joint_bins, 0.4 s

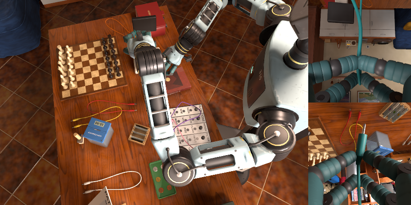R joints 74 51 -84 127 50 -60 -35, 479 -56 1047, 53 40 -75, -50 86 11, 6, tips 18 -11 130, 19 12 130, -19 5 131, -19 -7 131. L joints 74 32 -47 102 -101 67 93, 549 -9 1283, 44 -74 -50, 86 51 0, 0, tips 19 4 110, 19 -7 110, -19 -7 129, -19 7 129. Torso joints 777. Base. Camera 334 486 1874, 14 -41 -90, -96 -27 -2

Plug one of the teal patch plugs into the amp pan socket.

128 130 128 130 128 128 128 0 128 135 123 128 118 120 128 118 119 128 138 120 128 128 128 128 128 128 128 0 128 128 128 128 128 128 128 128 128 128 128 128 128 128 128 128
